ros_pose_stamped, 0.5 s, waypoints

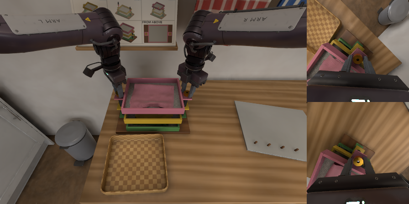R 574 -150 185, 0 0 -100, -80 -59 -1, 33. L 574 153 186, 0 0 -100, 80 60 0, 33. Base. Head 0 47. Camera 137 0 593, 68 0 -73, 0 -100 0
right_pose: {position: {x: 0.5740, y: -0.1500, z: 0.1853}, orientation: {x: -0.893, y: 0.450, z: -0.001, w: 0.003}}
right_gripper: {position: 0.0331}
left_pose: {position: {x: 0.5739, y: 0.1534, z: 0.1855}, orientation: {x: 0.450, y: 0.893, z: 0.000, w: 0.001}}
left_gripper: {position: 0.0333}
base: {forward: 0.0000, left: 0.0000, turn_left: 0.000}
head: {pan: -0.001, tilt: 0.820}

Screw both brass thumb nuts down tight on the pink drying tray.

right_pose: {position: {x: 0.5736, y: -0.1501, z: 0.1856}, orientation: {x: -0.893, y: 0.450, z: -0.001, w: 0.002}}
right_gripper: {position: 0.0171}
left_pose: {position: {x: 0.5737, y: 0.1533, z: 0.1852}, orientation: {x: 0.450, y: 0.893, z: 0.000, w: 0.000}}
left_gripper: {position: 0.0173}
base: {forward: 0.0000, left: -0.0002, turn_left: 0.000}
